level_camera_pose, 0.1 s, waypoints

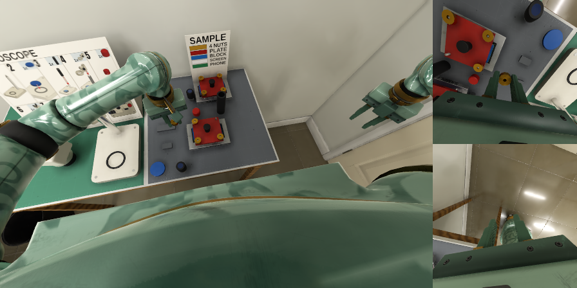R 497 437 280, 0 100 1, 65 1 -76, 37. L -148 449 283, 0 100 0, -93 0 -37, 24. Base. Camera 575, 0 92 40, 100 0 0
R624609320500600501565501424037 L463612321500600500407500463024 B500500500

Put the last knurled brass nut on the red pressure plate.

R624609320500600501564501423037 L476615326501600500418501443000
